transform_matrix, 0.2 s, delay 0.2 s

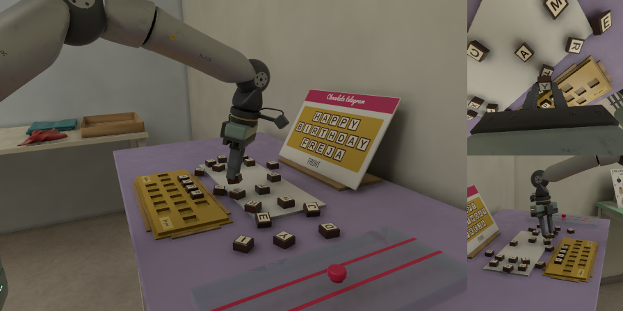R 596 275 70, -20 10 -97, -64 -77 5, 27. Camera 325 -421 322, 35 90 -27, 93 -38 -4
matrix: 0.744 -0.638 -0.201 0.596 -0.631 -0.769 0.104 0.275 -0.220 0.049 -0.974 0.070; gripper: 0.027

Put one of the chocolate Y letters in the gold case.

matrix: 0.918 -0.084 -0.386 0.522 -0.087 -0.996 0.011 0.264 -0.386 0.023 -0.922 0.059; gripper: 0.023
